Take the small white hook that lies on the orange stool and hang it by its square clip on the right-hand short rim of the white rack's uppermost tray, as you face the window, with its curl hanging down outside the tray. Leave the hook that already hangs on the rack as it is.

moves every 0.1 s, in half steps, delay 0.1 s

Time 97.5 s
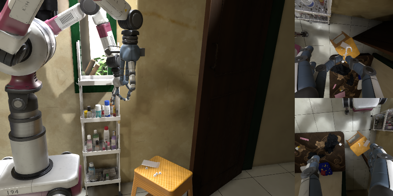C518 R484553472500600500479500598126t500425645i523574647m500574647r477574647e431458426 L470603584527596507594472520006t500513645i523417642m500490647r477417643e425474574

L416426520491502516500
L419424527493502517500
L421424535493502519500
L426428547497500521500
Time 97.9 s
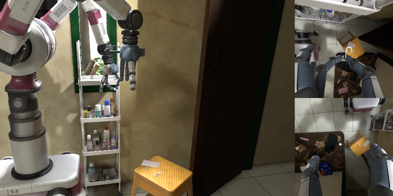C518 R484553472500600500479500598126t500425645i523574647m500574647r477574647e431458426 L452588587519598501596481521006t500513645i523417642m500490647r477417643e412458572

L432432560499500522500e465476456
L442444575499500522500e479486492
L454460594494502518500e493494535
L477478607489502510500
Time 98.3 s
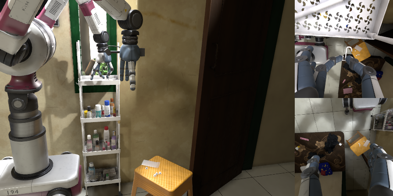C518 R484553472500600500478500598126t500425645i523574647m500574647r477574647e431458426 L438574599506600499598495521006t500513645i523417642m500490647r477417643e404451565

L505494610485500505500
L538502594486500504500
L574506567490502506500t500496499i500499500m500506498r500499500
L592504540494502506500i500498499m500507497r500498499
